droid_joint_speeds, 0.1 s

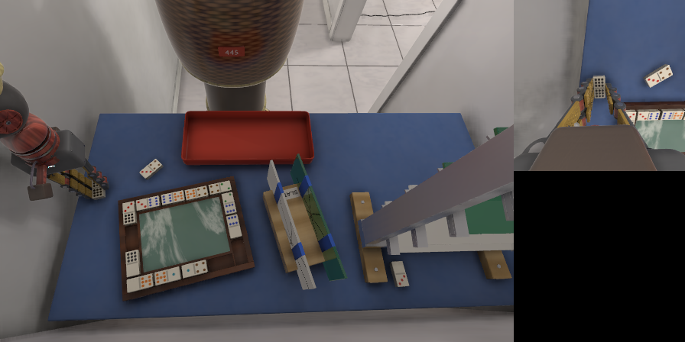R joints 36 41 40 81 1 18 131, 477 -319 788, 0 0 -100, -21 98 0, 25. Torso joints 355. Base. Camera 719 15 1374, -41 5 -91, 5 100 4

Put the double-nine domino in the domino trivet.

[0.00, -0.03, 0.00, 0.02, 0.00, 0.01, 0.00, 0.87, 0.000, 0.000, 0.000, 0.00]
